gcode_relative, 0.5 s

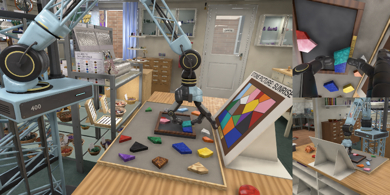R 626 321 40, 5 2 -100, 92 39 6, 34, tips 0 -30 158, 30 114 166, 0 27 160, -30 113 166. Camera 797 -408 383, -44 85 -30, 88 47 4

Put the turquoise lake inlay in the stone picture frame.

G91 G1 X1.5 Y-1.0 Z-5.3 A0.0 B0.0 C0.0 S19.0
